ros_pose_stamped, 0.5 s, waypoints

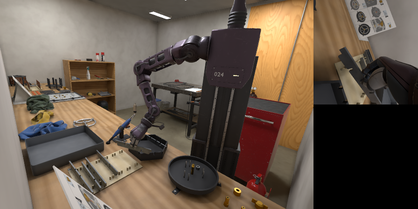R 213 -374 95, 6 -35 -93, 100 0 6, 0, tips 13 34 104, 21 44 105, 5 45 105, -8 33 50, -17 32 45. Base. Camera 796 7 521, -87 -40 -27, -43 90 6
pose: {position: {x: 0.2127, y: -0.3741, z: 0.0954}, orientation: {x: 0.698, y: 0.692, z: -0.106, w: 0.148}}
gripper: {position: 0.0000}
thumb: {thumb_x: 0.0127, thumb_y: 0.0338, thumb_z: 0.1038}
index: {index_x: 0.0214, index_y: 0.0445, index_z: 0.1047}
middle: {middle_x: 0.0054, middle_y: 0.0454, middle_z: 0.1051}
ring: {ring_x: -0.0077, ring_y: 0.0330, ring_z: 0.0495}
little: {little_x: -0.0169, little_y: 0.0318, little_z: 0.0455}
base: {forward: 0.0000, left: 0.0000, turn_left: 0.000}

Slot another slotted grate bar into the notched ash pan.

pose: {position: {x: 0.1441, y: -0.3491, z: 0.0970}, orientation: {x: 0.473, y: 0.859, z: -0.055, w: 0.187}}
thumb: {thumb_x: 0.0176, thumb_y: 0.0662, thumb_z: 0.0843}
index: {index_x: 0.0159, index_y: 0.0284, index_z: 0.0959}
middle: {middle_x: 0.0040, middle_y: 0.0285, middle_z: 0.0949}
ring: {ring_x: -0.0078, ring_y: 0.0332, ring_z: 0.0491}
little: {little_x: -0.0165, little_y: 0.0317, little_z: 0.0461}
base: {forward: 0.0001, left: 0.0001, turn_left: 0.000}
